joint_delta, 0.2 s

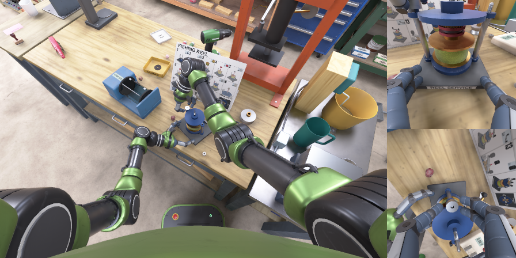R joints -20 36 59 32 -105 77, 613 20 1042, 8 -10 -99, 63 -77 13, 31, tips 0 -24 145, 12 23 147, -12 23 146. L joints 1 4 66 66 -88 -6, 528 31 934, 56 -69 -45, -80 -60 -8, 109, tips 0 64 145, 12 -63 147, -12 -62 146. Torso joints 816. Base. Camera 94 -2 1802, 46 -1 -89, -2 -100 0

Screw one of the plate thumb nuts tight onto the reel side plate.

R500502497497502499501t500499500i500500500m500500500 L499502488487506498500t500500500i500501500m500499500 T499 B500500500
